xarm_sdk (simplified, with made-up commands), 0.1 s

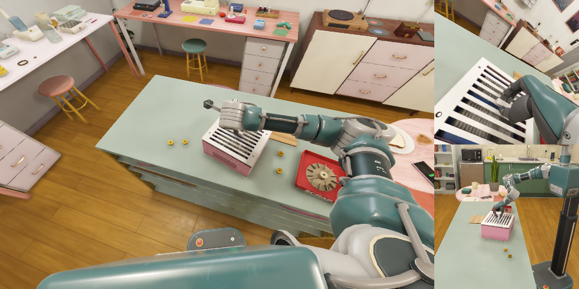R 507 -133 143, 1 0 -100, 76 -65 0, 10, tips 15 32 125, 24 57 126, 6 58 125, -10 43 56, -22 42 51. Base. Head -5 58. Camera 123 -10 667, 53 -4 -85, -9 -100 0
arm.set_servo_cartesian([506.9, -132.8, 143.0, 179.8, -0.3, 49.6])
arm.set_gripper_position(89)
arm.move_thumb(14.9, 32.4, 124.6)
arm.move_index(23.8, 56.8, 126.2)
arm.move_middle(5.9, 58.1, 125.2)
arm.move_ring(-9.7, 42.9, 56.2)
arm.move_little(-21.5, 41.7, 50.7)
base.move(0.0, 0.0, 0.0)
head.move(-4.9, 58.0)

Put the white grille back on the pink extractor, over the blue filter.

arm.set_servo_cartesian([507.1, -132.8, 142.3, 179.7, -0.4, 49.6])
arm.set_gripper_position(0)
arm.move_thumb(18.1, 48.6, 119.6)
arm.move_index(22.5, 47.2, 123.3)
arm.move_middle(5.6, 52.4, 122.6)
arm.move_ring(-9.9, 42.4, 56.0)
arm.move_little(-21.2, 41.7, 50.6)
head.move(-4.8, 57.8)
